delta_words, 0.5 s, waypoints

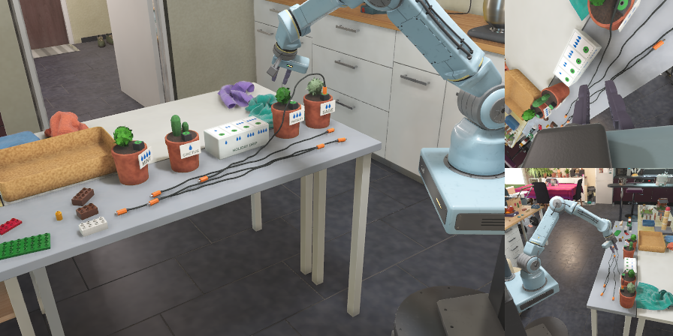R 53 472 1487, -25 89 37, 95 30 -9, 22. Base. Camera 1484, -2 46 89, 100 4 0

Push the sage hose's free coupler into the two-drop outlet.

R left 133 down 117 near 100 tipnear 29 cw 18 tipleft 3 B500500500
